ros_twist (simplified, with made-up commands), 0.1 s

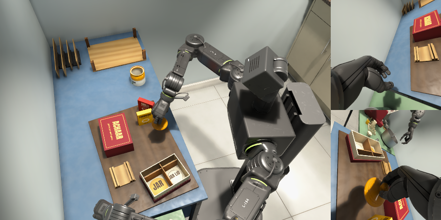R 433 -119 166, 19 -10 -98, 47 88 0, 10, tips 12 28 104, 21 51 105, 5 50 104, -8 34 48, -18 34 44. L 622 297 187, -4 -8 -100, -87 50 0, 17, tips 13 -24 105, 20 -54 105, 5 -54 105, -8 -33 55, -18 -33 50. Base. Camera 430 589 1163, -2 -61 -79, -100 3 0

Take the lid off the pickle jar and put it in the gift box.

right_twist: {linear: {x: -0.079, y: 0.262, z: 0.007}, angular: {x: 0.02, y: 0.08, z: 0.14}}
right_gripper: {position: 0.000}
right_thumb: {thumb_x: 0.000, thumb_y: 0.000, thumb_z: 0.000}
right_index: {index_x: 0.000, index_y: 0.000, index_z: 0.000}
right_middle: {middle_x: 0.000, middle_y: 0.000, middle_z: 0.000}
right_ring: {ring_x: 0.000, ring_y: 0.000, ring_z: 0.000}
right_little: {little_x: 0.000, little_y: 0.000, little_z: 0.000}
left_twist: {linear: {x: 0.001, y: 0.004, z: -0.001}, angular: {x: 0.00, y: 0.00, z: 0.00}}
left_gripper: {position: 0.018}
left_thumb: {thumb_x: 0.000, thumb_y: 0.000, thumb_z: 0.000}
left_index: {index_x: 0.000, index_y: 0.000, index_z: 0.000}
left_middle: {middle_x: 0.000, middle_y: 0.000, middle_z: 0.000}
left_ring: {ring_x: 0.000, ring_y: 0.000, ring_z: 0.000}
left_little: {little_x: 0.000, little_y: 0.000, little_z: 0.000}
cmd_vel: {linear: {x: 0.000, y: 0.000}, angular: {z: 0.00}}
